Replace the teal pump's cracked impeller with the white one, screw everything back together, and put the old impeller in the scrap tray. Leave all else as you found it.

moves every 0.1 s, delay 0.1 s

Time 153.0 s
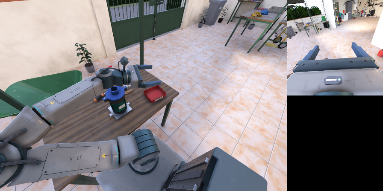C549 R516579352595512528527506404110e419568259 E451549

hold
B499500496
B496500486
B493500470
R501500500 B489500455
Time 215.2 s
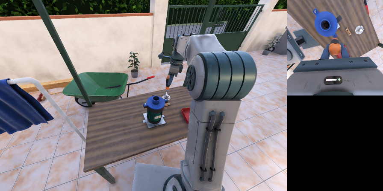C543 R542597385493600503516498599032e538529296 E507542

R500502502500436499500
R499502502500436499500
R499503501500436499500
R499503501500436499500
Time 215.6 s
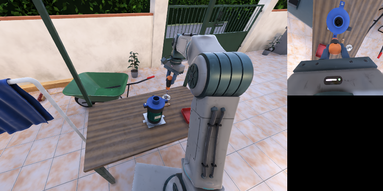C542 R542596385494600496433498574032e540531300 E507542

R499503501500436500500
R499503501500436500500
R498503500500436499500
R498503500500436499500
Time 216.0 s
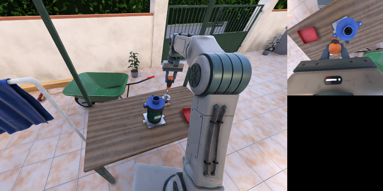C542 R541596386499600493400499493032e542532302 E507542

R498503500500436500500
R499503500499437500500
R499503499499436500500
R499503499499436500500
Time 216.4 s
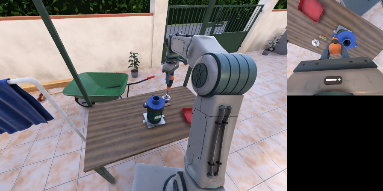C542 R541596386506600495443499418032e544531301 E507542

R500503499499436500500
R500503499499436500500
R500503498499436500500
R500501498499442500500
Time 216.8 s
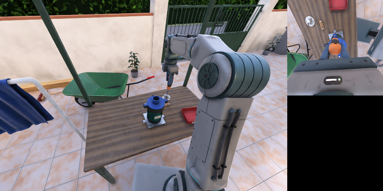C542 R541596385508600501528498404032e546530298 E507542

R500496499
R500491500499498500500
R499491500500530501500
R499495501500550501500
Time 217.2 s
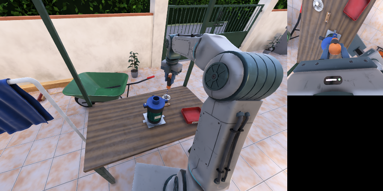C543 R541595385507600503569498428032e548529295 E507542

R500499501500560501500
R500500502500561501500
R501500501500561501500
R501500501500562501500
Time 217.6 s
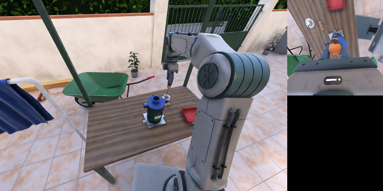C543 R541594385507600498499498400032e546530298 E507542

R501500501500562500500
R500500501500562501500
R501499500500561501500
R502499500500562501500
